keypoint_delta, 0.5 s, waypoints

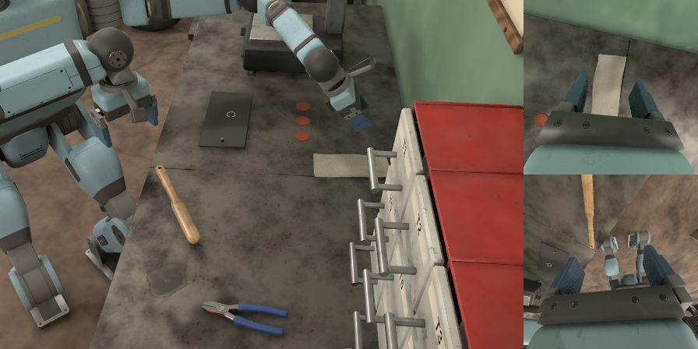R -262 661 835, 0 100 0, -76 0 -65, 94. L 248 790 1048, 61 79 -4, -6 0 -100, 66. Camera 951, 0 69 73, 100 -1 0

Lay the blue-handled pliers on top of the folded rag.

R462500468 L440517403495500478503501510
